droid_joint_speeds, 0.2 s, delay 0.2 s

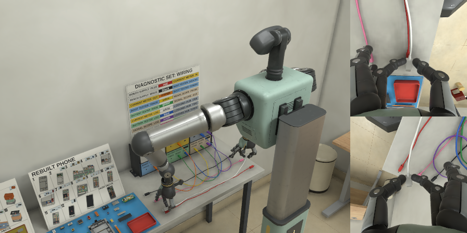R joints 71 24 -121 122 -77 -39 157, 298 -154 111, 11 -15 -98, 82 58 0, 9, tips 0 -14 144, 23 78 145, 0 13 146, -23 88 141. L joints 59 72 -115 109 -38 -25 114, 295 395 39, 1 1 -100, -100 5 -1, 11, tips 0 17 144, 23 -79 144, 0 -12 146, -23 -79 145. Torso joints 924. Base. Camera -779 1056 1299, 72 -48 -50, -57 -82 -3

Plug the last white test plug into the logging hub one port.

[0.00, -0.01, 0.00, 0.00, -0.01, 0.00, 0.02, 1.00, 0.000, 0.000, 0.000, 0.000, 0.000, 0.000, 0.000, 0.000, 0.000, 0.000, 0.000, 0.000, 0.00, 0.00, 0.00, 0.00, 0.01, 0.00, -0.01, 1.00, 0.000, 0.000, 0.000, 0.000, 0.000, 0.000, 0.000, 0.000, 0.000, 0.000, 0.000, 0.000, 0.000, 0.000, 0.000, 0.00]
